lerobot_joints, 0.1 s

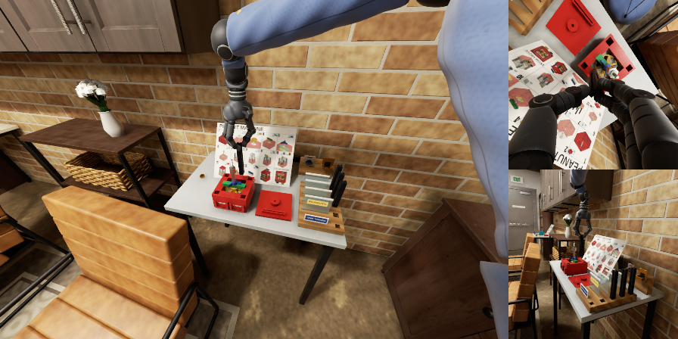R joints 127 6 -116 90 -69 38 47, 752 99 249, -2 0 -100, -58 82 1, 11, tips 0 -17 175, 15 15 177, -15 17 178. Torso joints 603. Base. Head 4 37. Camera 136 -5 586, 80 6 -60, 7 -100 -1
{"j1.pos": 127.5, "j2.pos": 6.0, "j3.pos": -116.3, "j4.pos": 90.2, "j5.pos": -68.6, "j6.pos": 38.0, "j7.pos": 47.2, "grip.pos": 7, "thumb_x.pos": 0.0, "thumb_y.pos": -16.9, "thumb_z.pos": 175.1, "index_x.pos": 15.2, "index_y.pos": 14.9, "index_z.pos": 177.0, "middle_x.pos": -15.2, "middle_y.pos": 17.4, "middle_z.pos": 177.6, "t1.pos": 603.4, "forward.pos": 0.0, "left.pos": 0.0, "turn_left.pos": 0.0, "pan.pos": 4.0, "tilt.pos": 37.1}

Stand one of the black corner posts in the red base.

{"j1.pos": 126.8, "j2.pos": 0.7, "j3.pos": -117.2, "j4.pos": 83.9, "j5.pos": -67.9, "j6.pos": 39.7, "j7.pos": 46.2, "grip.pos": 0, "thumb_x.pos": 0.0, "thumb_y.pos": -1.8, "thumb_z.pos": 168.4, "index_x.pos": 15.2, "index_y.pos": 4.9, "index_z.pos": 173.0, "middle_x.pos": -15.2, "middle_y.pos": 3.4, "middle_z.pos": 171.6, "t1.pos": 602.8, "forward.pos": 0.1, "left.pos": 0.1, "turn_left.pos": 0.0, "pan.pos": 4.0, "tilt.pos": 37.1}
